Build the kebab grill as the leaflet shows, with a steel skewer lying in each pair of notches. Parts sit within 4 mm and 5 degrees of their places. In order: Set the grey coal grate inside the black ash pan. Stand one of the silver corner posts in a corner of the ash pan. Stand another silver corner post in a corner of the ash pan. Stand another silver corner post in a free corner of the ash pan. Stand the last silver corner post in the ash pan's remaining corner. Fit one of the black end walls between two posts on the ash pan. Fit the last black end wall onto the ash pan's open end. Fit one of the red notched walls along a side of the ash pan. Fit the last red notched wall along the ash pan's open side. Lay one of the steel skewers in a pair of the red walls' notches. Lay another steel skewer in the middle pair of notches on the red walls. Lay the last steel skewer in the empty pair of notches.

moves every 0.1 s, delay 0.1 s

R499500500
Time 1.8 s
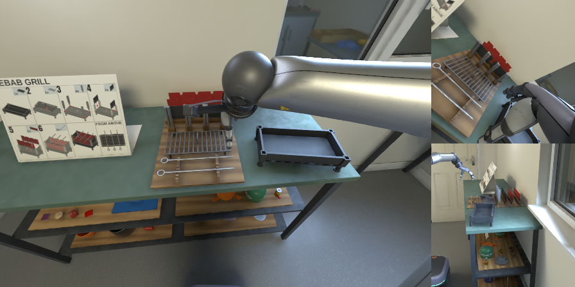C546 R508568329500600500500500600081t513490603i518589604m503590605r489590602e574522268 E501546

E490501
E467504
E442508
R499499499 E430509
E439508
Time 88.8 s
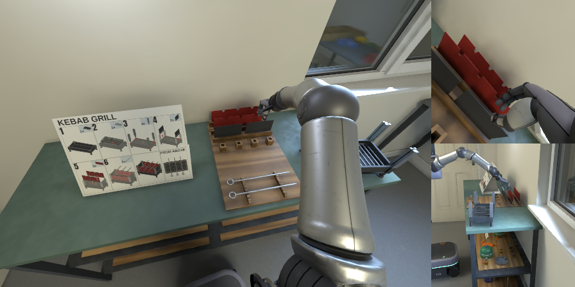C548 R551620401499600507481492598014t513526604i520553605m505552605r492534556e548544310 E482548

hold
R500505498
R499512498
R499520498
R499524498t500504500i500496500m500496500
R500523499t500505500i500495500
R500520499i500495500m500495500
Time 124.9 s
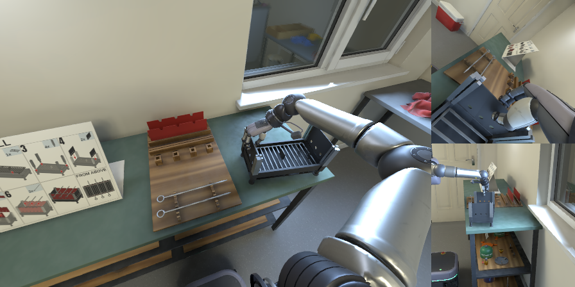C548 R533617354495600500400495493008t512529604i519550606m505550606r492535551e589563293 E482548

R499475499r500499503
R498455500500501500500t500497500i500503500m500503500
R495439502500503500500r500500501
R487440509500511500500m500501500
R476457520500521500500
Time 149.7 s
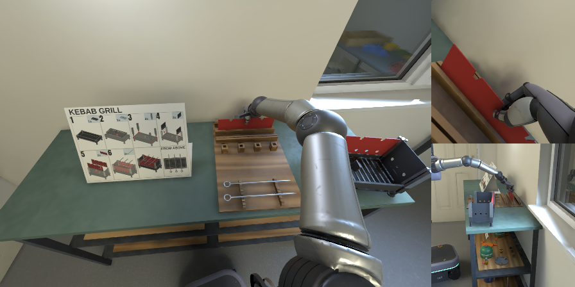C548 R536632406500600508492492599000t513533604i520543606m505544605r492534554e554560314 E482548

Rt502514495i498493497r500500498
Rr500500498
R499494499r500500498
R500488498
R500479498t501514495r500500498
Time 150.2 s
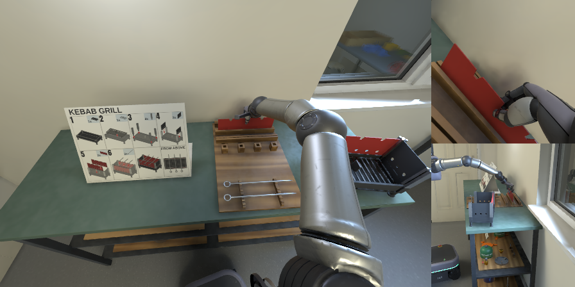C548 R536632406500600508492492599000t513534604i520544605m506544605r492534550e554560313 E482548

R500470498
R505461495
R515455491500499500500r500501499e523480486
R530451485500498500500
R544452478500497500500
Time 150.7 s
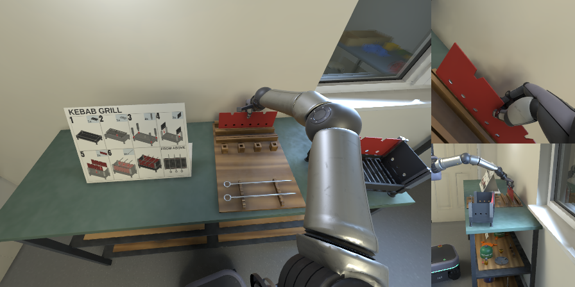C548 R538621405500600508492492599000t513534604i520544605m506544605r492534548e558553310 E482548

R554452473500495500500
R558454471500495500500i499493498m498492496r500501499
R559454470500494500500
R558455470500495500500
R558455471500495500500
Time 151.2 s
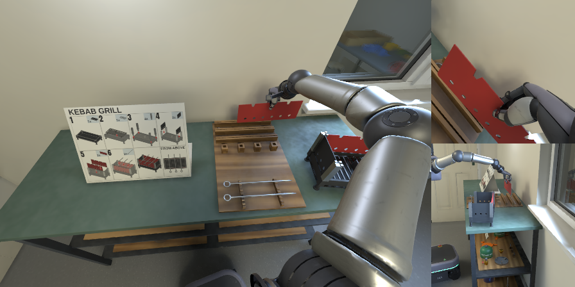C548 R559603396499600508486492599000t513534604i521544606m505543605r492535547e577547298 E482548

R558456471500495500500
R552460474500495500500
R541467478500496500500
R527477485500497500500e510508491
R514486492
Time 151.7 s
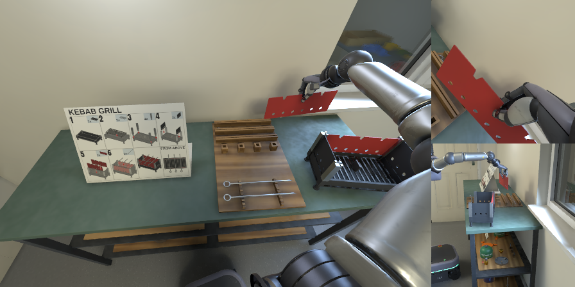C548 R581586386498600508480492598000t513533605i521543606m505543605r492536547e590550286 E482548

hold
R501496498
hold
hold
B499500499
